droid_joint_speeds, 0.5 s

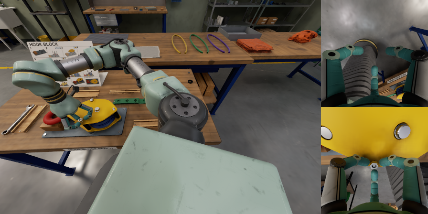R joints 92 46 -89 109 -125 113 38, 473 -222 931, 0 0 -100, -98 21 0, 26, tips 0 -21 133, 18 11 132, -18 10 132. L joints 130 68 -114 106 -115 122 -1, 415 410 1054, 0 -1 -100, 100 9 0, 57, tips 0 36 138, 32 -18 138, -32 -18 138. Torso joints 323. Base. Head -73 50. Camera 48 -73 1353, 18 -61 -77, -96 -29 0

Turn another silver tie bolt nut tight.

[0.20, -0.01, -0.28, 0.00, 0.20, -0.23, -1.95, 0.82, 0.000, 0.000, 0.000, 0.000, 0.000, 0.000, 0.000, 0.000, 0.000, 0.00, 0.00, 0.00, 0.00, 0.00, 0.00, 0.00, 0.60, 0.000, 0.000, 0.000, 0.000, 0.000, 0.000, 0.000, 0.000, 0.000, 0.000, 0.000, 0.000, 0.000, 0.00, 0.00]
